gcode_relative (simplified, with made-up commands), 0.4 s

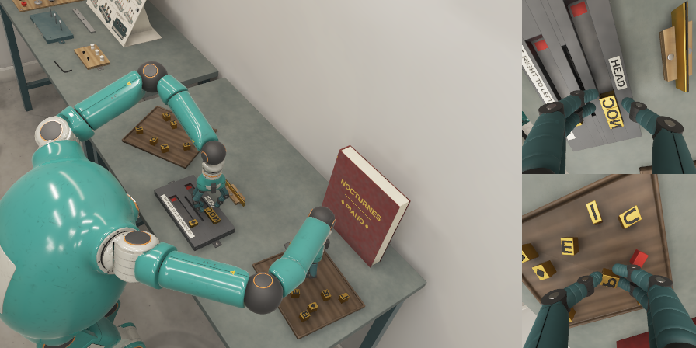R 536 -400 51, 0 0 -100, 42 91 0, 16, tips 0 -18 144, 12 13 145, -12 18 147. L 424 -43 52, 0 1 -100, 93 -37 0, 35, tips 0 27 146, 12 -23 147, -12 -27 147. Base. Camera -229 -929 1336, 49 51 -71, 79 -59 12

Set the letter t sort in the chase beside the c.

T1 G91 G1 X-26.7 Y51.3 Z14.4 A-0.1 B0.3 C-6.8 S1.1
T2 G91 G1 X16.4 Y60.7 Z8.9 A0.0 B0.2 C-8.9 S31.4
T2 M100 (thumb) 0.0 -1.4 -0.1
T2 M100 (middle) 0.0 1.7 -0.1
